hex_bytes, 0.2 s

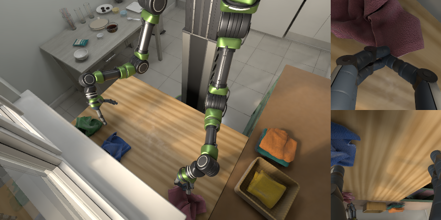R -406 887 547, 39 91 -10, 24 0 97, 126, tips 0 -76 146, 12 74 147, -12 74 147. L 26 949 127, -14 95 -28, -99 -12 11, 0, tips 0 3 140, 12 -3 143, -12 -7 145. Base. Camera 1833, -6 85 53, 100 7 0

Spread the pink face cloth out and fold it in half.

80080080080080080000080080080080080080080080080071A86578575E81986FFFF800800800800800800800800800800800800
